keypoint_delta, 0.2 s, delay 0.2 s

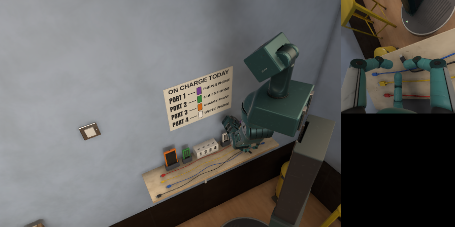R 367 1259 1048, 35 91 -21, -78 41 47, 27, tips 0 -22 137, 19 11 137, -19 11 137. Base. Camera 1285, -8 65 76, 99 12 0

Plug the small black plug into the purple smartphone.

R500512485513497509502502505t500500500i500500500m500500500
